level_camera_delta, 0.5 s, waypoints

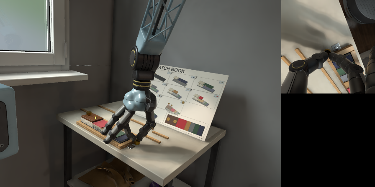R 14 319 657, -1 100 0, -95 -1 -30, 0, tips 0 -12 176, 30 112 167, 0 11 178, -30 113 166. Camera 1158, 2 24 97, 100 -9 0

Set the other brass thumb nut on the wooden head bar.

R455459528500468499500t500518490i500492505m500472484r500485509
